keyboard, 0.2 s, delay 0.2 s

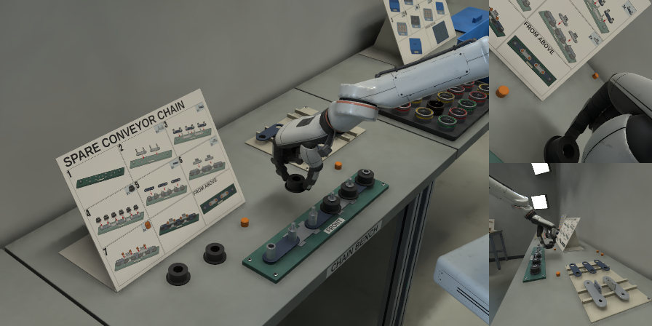R 149 876 1306, 8 99 15, -83 -2 55, 20, tips 21 38 176, 22 94 177, 9 64 89, -14 61 80, -31 60 72. Base. Camera 968, 2 54 84, 100 -3 0

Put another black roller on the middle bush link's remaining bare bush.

> d15 r5 s31 e2 x15
